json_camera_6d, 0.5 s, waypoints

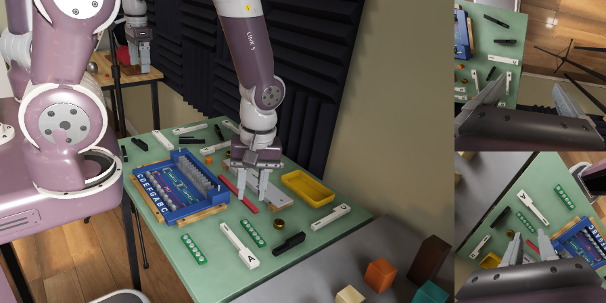R 49 84 681, -5 86 50, -100 -5 -1, 32. L -288 -287 1074, -5 86 50, -54 -45 71, 94. Base. Camera 541, 5 -86 -50
{"right": {"position": [0.049, 0.084, 0.681], "rotation": [-0.012, 0.500, -0.866, -0.999, -0.050, -0.015], "gripper": 0.032}, "left": {"position": [-0.288, -0.287, 1.074], "rotation": [-0.841, 0.238, -0.485, -0.538, -0.446, 0.715], "gripper": 0.094}, "base": [0.000, 0.000, 0.000]}

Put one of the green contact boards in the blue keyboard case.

{"right": {"position": [0.061, 0.144, 0.724], "rotation": [0.454, 0.465, -0.760, -0.890, 0.196, -0.412], "gripper": 0.032}, "left": {"position": [-0.288, -0.287, 1.074], "rotation": [-0.841, 0.236, -0.486, -0.538, -0.446, 0.715], "gripper": 0.094}, "base": [0.000, 0.000, 0.000]}
